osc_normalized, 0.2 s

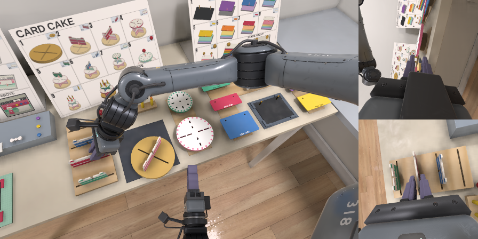R 549 64 46, 26 48 -84, 88 -47 0, 14. L 297 -101 18, 67 -74 0, 0 0 -100, 20. Base. Camera 231 82 646, 30 -41 -86, -75 -65 5

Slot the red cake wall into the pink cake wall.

[0.000, 0.000, 0.000, 0.000, 0.000, 0.000, 0.99, 0.000, 0.000, 0.000, 0.000, 0.000, 0.000, 0.57, 0.000, 0.000, 0.000]
